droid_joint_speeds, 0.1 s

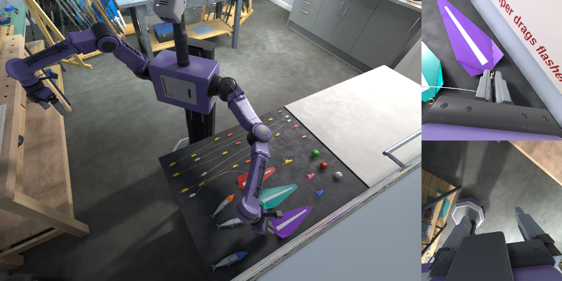R joints 150 -2 -42 81 49 -93 -14, 488 -468 273, 0 0 -100, 0 -100 0, 94. L joints 68 54 114 54 5 110 60, 574 625 31, -6 59 -81, 99 10 0, 11. Torso joints 688. Base. Camera 844 452 934, -55 -21 -81, -36 93 1

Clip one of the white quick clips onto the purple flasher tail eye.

[0.00, 0.00, 0.00, 0.00, 0.00, 0.00, 0.00, 0.00, -0.07, -0.06, 0.02, -0.12, 0.04, -0.15, 0.06, 1.00, 0.000, 0.000, 0.000, 0.00]
